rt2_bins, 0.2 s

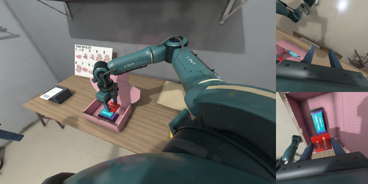R 436 -157 130, 0 0 -100, 47 -88 0, 57. L 498 204 170, -2 -26 -97, 73 65 -19, 46. Base. Head -40 41. Camera 94 -54 515, 57 -48 -66, -64 -77 0

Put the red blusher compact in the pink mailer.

0 154 142 113 128 128 130 131 128 128 128 128 128 128 149 128 128 128 128 128
